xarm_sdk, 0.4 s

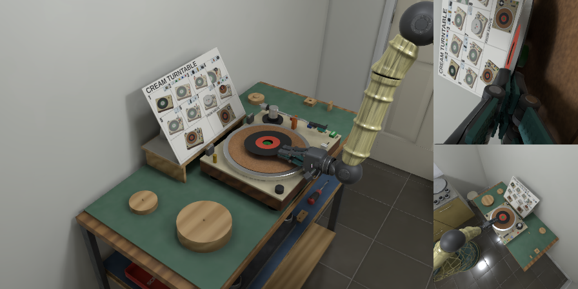R 835 -133 155, 99 -5 -11, -11 4 -99, 1. Base. Camera 391 928 1042, 45 -66 -60, -83 -56 -1
arm.set_servo_cartesian([835.4, -133.4, 154.7, -96.4, 2.1, -92.9])
arm.set_gripper_position(6)
base.move(0.0, 0.0, 0.0)

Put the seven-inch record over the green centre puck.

arm.set_servo_cartesian([837.8, -133.4, 144.3, -96.1, 2.2, -92.9])
arm.set_gripper_position(0)
